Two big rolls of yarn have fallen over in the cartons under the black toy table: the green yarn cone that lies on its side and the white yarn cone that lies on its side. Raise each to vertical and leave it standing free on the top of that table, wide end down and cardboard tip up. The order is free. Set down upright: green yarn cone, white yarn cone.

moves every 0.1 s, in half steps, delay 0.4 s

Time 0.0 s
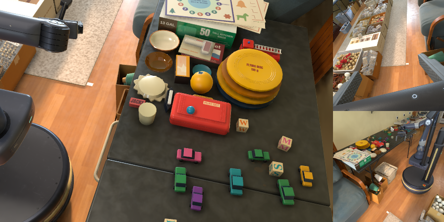C553 R437677460483550585599512512110e366624408

hold
R502508508497498497500
R509522522493494492500
R518540538489488485500
R526552551485484479500
R529562562482480476500
R531566566481480472500
R531566566483480472500
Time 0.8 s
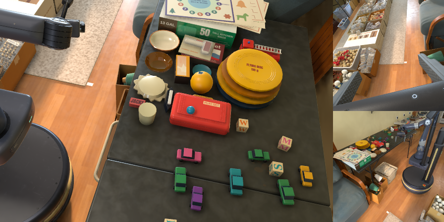C553 R439681463483554583599508515110e368624408

R531568566481480472500
R532568565481480472500
R533568567482480470497
R533568567482480470500
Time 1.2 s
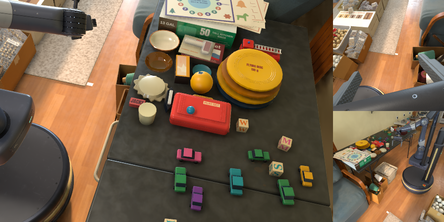C553 R446696479483569570594491532110e382625412

R533568567483482472494
R533568567483480472500
R532566565483480472495
R532568565482480470500
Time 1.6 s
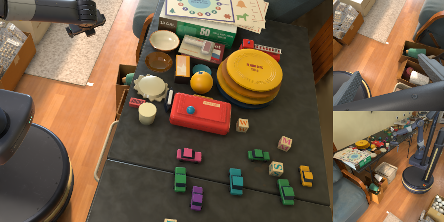C553 R452710492488580559587479546107e390627419

R533568567484480469496
R533568567485480471500
R532566565485482471495
R533568567484480469500
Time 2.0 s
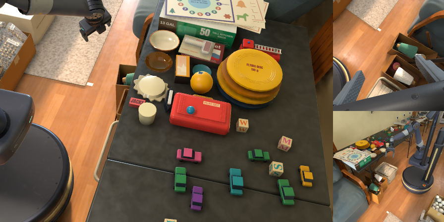C553 R459725507497588547573470562098e401632431

R533566567486480469500
R533566567487480471500
R533568567487480471500
R532566565486480469500
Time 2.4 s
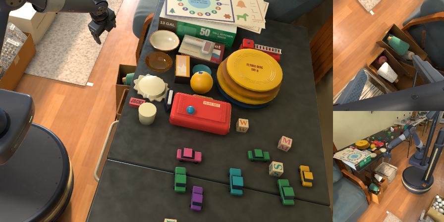C553 R466740522511593536555464575089e408641446

R532566565486478469500
R532564565487480471500
R532566563487480471500
R529562562489480470500
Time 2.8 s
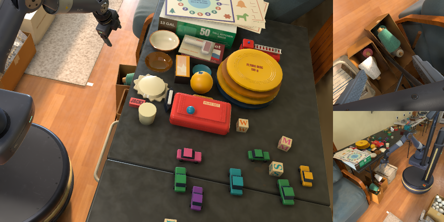C553 R473755537526592529534464587089e413654461

R527556554491482471500
R522546546492486475500
R516530531495490483500
R509514516497494489500
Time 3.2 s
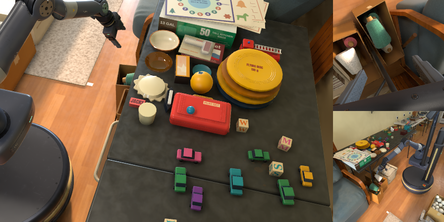C553 R481772553543587524510469595089e416677477

R504506505
hold
hold
hold
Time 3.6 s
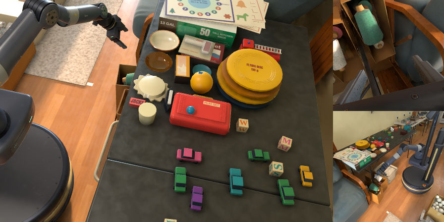C553 R484779560552582524498473596089e416687482

hold
hold
R501496498
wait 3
R499500498
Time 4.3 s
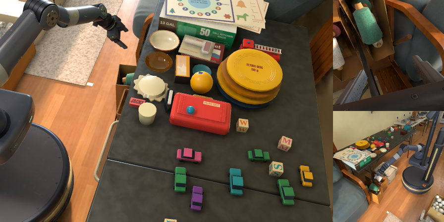C553 R484780561553581524497473596089e415689483

R499506498e500510500
R499516498e500520500
R499526498e500530500
R499534498e500538500
R498542499e500544500
R498548501e501550502
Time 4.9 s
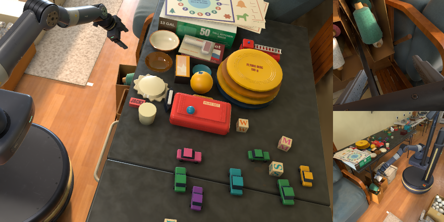C553 R484780560553581524497473596089e416690483

R500548500e501550502
R499544498e502546501
R499540498e500542500
R500538500e500542500
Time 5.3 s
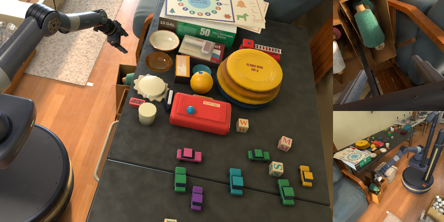C553 R484788560553581524497473596089e416697483

R500536500e500540500
R499534498e500538500
R499534498e500538500
R499534498e500538500
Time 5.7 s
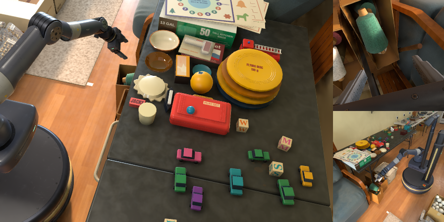C553 R484800560553581524497473596089e416709483

R500534500e500540500
R500538500e500542500
R499540498e500542500
R499538498e500540500
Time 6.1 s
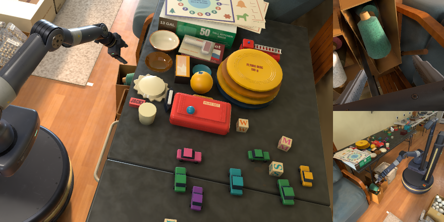C553 R484807560553581524497473596089e416716483

R500534500e500538500
R498530501e500536500
R498532499e500536500
R499538498e500540500
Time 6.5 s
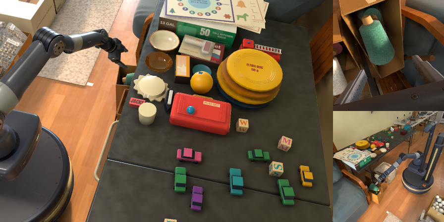C553 R484815560553581524497473596089e416724483

R500538500e500540500
R500532500e500538500
R500534500e500538500
R499534498e500536500
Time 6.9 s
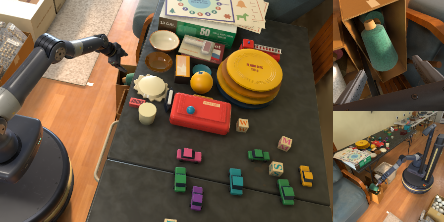C553 R484823560553581524497473596089e416732483

R499532498e500536500
R500536500e500540500
R500534500e500538500
R499530498e500534500
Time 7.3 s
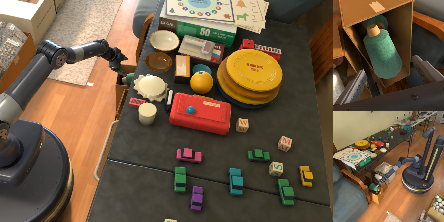C553 R484831560553581524497473596089e416740483

R499526498e499532498
R500520500e499528498
R500512500e501518496
hold
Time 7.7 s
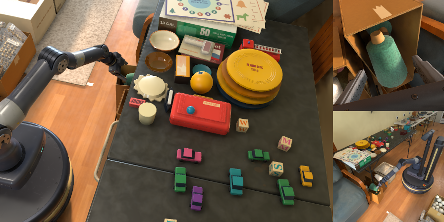C553 R484839560553581524497473596089e416748483

hold
hold
hold
hold
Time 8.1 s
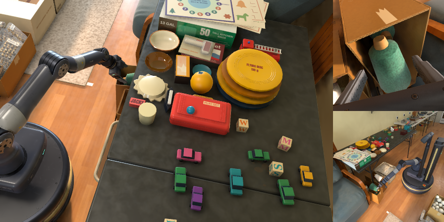C553 R484844560553581524497473596089e416754483

R515510502504500499495
R531518505508498498500
R533522507508498498500
R528520508506500498500
R519520509
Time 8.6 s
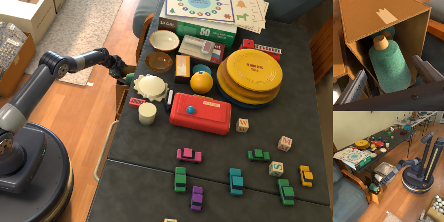C553 R484844560553581524497473596089e416753483

R511516509502500499500
R505512509
R501512510
R500512513
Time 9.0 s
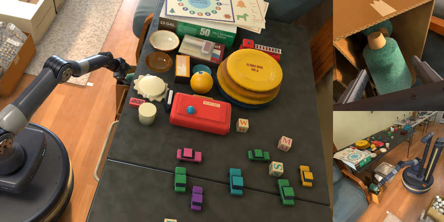C553 R491848562554579528496469595084e419760483

R499510511
R500510508
R500512508
R500512508
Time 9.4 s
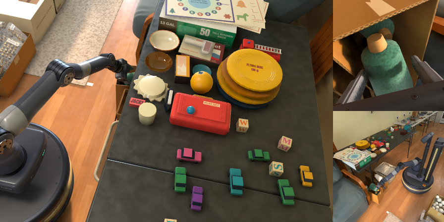C553 R492852564554579529496468595084e420766484

R500514508
R500514508
R500514508
R500512508
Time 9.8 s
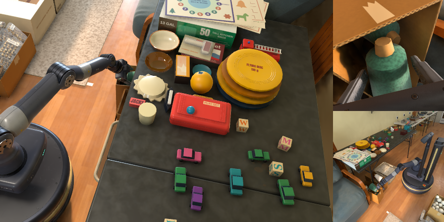C553 R492854566554579529497468595084e420771485

R500512506
R499506504
hold
hold
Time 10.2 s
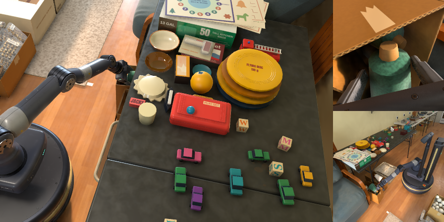C553 R492858568554579529496468595084e419777485

hold
R501502502509506501500
R502502506518512505500
R502502506519514507500
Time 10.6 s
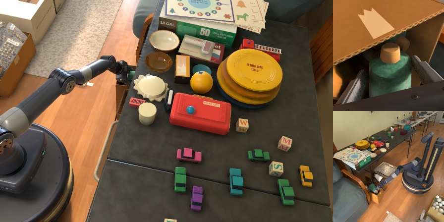C553 R493860569554579529497468595085e419781485

R504502505518514505500
R506504505516512504500
R508504506511508503500
R508504506509504501500
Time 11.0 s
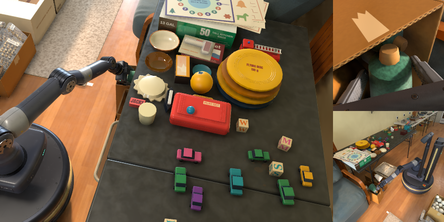C553 R493860570554578533504459591084e420780485

R505506503504502501500
R502502501502502501500
hold
hold
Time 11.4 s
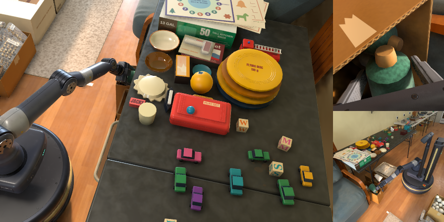C553 R494861571555576536511451587084e420782485

R500498500499500498460
R500498500499500498460
R500498500500498500460
R500496500502498499490
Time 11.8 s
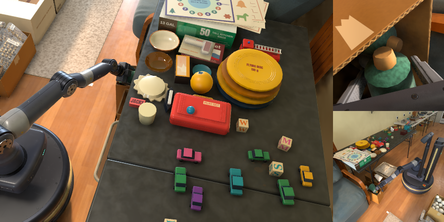C553 R495862571554576536513450586084e420785484

R500496500502500499490
R498496501500500500490
hold
hold
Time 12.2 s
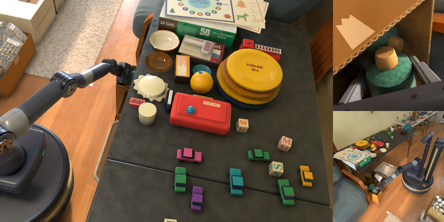C553 R495862571554576536512450586080e420785484

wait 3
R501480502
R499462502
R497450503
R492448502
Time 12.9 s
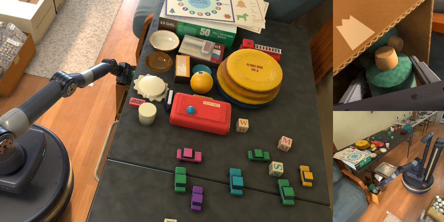C553 R495862571554576536513450586079e420785484

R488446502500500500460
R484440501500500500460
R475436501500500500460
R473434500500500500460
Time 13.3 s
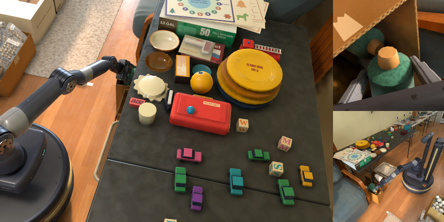C553 R494856572554576536512450586082e420778485

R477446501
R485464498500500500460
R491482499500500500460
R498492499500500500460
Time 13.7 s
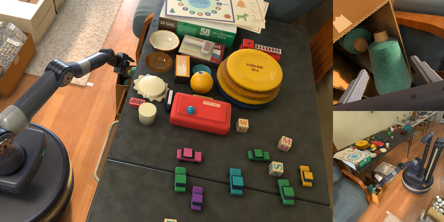C553 R491843572555575536512450586083e418765485

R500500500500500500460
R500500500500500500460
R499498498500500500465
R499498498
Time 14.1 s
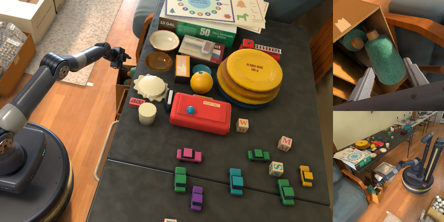C553 R487835572555575536512450586049e416757484

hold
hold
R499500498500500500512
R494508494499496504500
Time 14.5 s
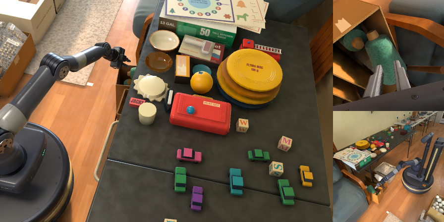C553 R487835572555575536512450586017e416757484

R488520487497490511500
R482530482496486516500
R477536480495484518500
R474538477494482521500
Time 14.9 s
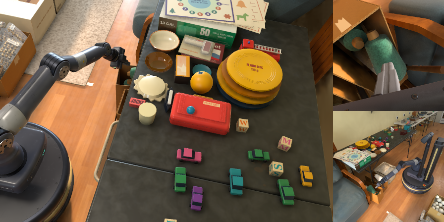C553 R487835572555575536512450586000e416757484

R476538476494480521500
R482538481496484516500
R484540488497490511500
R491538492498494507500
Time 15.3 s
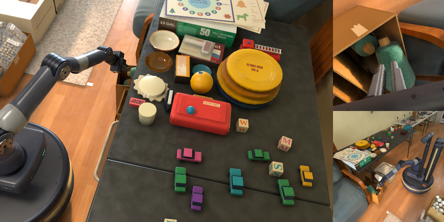C553 R484842569543582539509454588012e418755482

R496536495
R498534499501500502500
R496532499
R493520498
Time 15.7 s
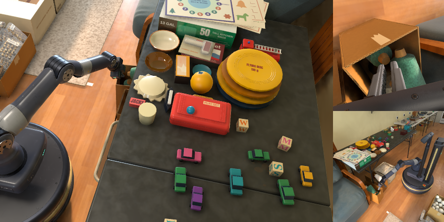C553 R479851565528587540504457590012e421758481

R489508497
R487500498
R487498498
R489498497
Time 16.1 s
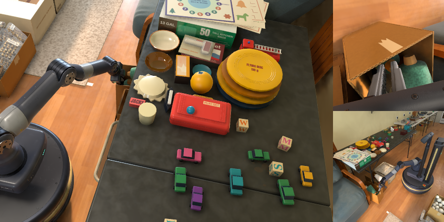C553 R478859565526588540504458591012e422763481

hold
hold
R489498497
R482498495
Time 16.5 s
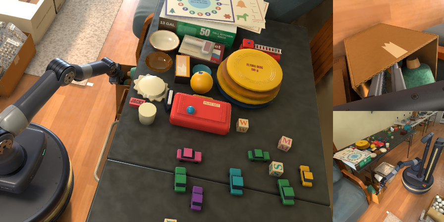C553 R477860564526588540504457590012e421762482

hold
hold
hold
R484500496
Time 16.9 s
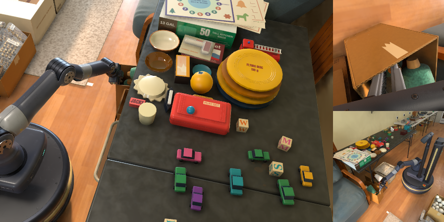C553 R476860564526588540504457590011e421761482

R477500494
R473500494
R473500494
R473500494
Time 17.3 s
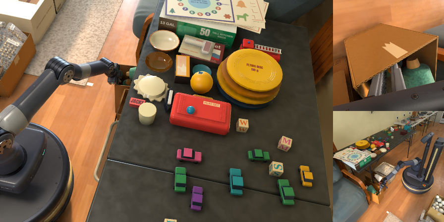C553 R474860564526588540504457590011e420760482

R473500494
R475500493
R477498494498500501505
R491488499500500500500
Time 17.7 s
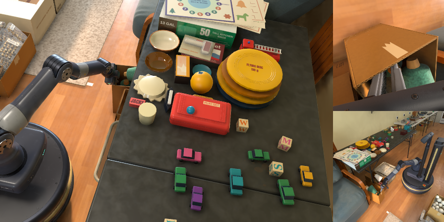C553 R471860563526588540504457590012e419757482

R506474500501500498526
R519456507506502494500
R527446513509504489534
R531454513510504486500
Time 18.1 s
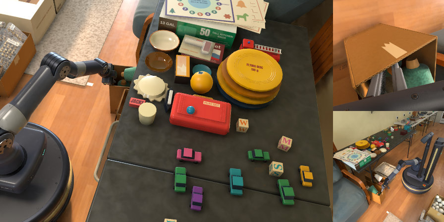C553 R467859562526588540503457590016e417754482

R535468512512504486529
R537480512512504486500
R539490511512502486524
R539494511512502486500
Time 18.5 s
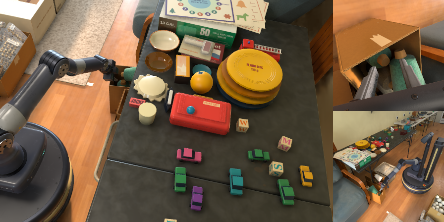C553 R471850564532584544502453588048e417750481

R539494511512504486520
R539496511510504486500
R539496511510504486513
R534496508511502488500
